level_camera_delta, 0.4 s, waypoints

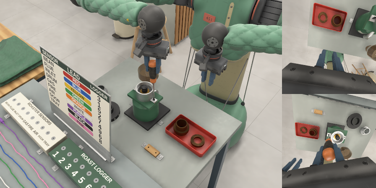R 7 691 782, 0 100 0, -94 0 35, 29. L 217 767 787, 0 100 0, -73 0 69, 22. Camera 989, -4 72 69, 100 5 0

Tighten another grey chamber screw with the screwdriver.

R502503498500607499495 L500500500
